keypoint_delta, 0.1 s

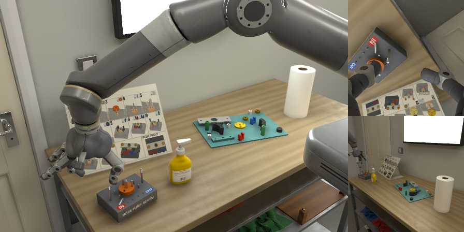R -228 561 733, -9 98 20, -99 -11 9, 65, tips 0 -55 176, 30 121 160, 0 34 162, -30 125 157. Base. Camera 1535, -1 46 89, 100 1 0

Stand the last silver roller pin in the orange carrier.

R506503499487497502525504500t500512492i500504496m500490498r500500500 B500500500
